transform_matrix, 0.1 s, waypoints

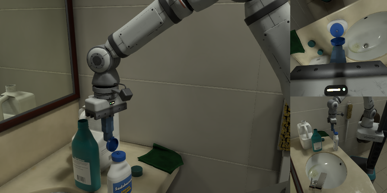R 404 412 247, 1 0 -100, -46 89 -1, 0. Camera -281 557 572, 90 -34 -29, -36 -93 -1
matrix: -0.886 -0.464 0.010 0.404 -0.464 0.886 -0.001 0.412 -0.009 -0.006 -1.000 0.247; gripper: 0.000

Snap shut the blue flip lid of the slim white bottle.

matrix: -0.890 -0.455 0.010 0.379 -0.455 0.890 -0.002 0.399 -0.008 -0.006 -1.000 0.246
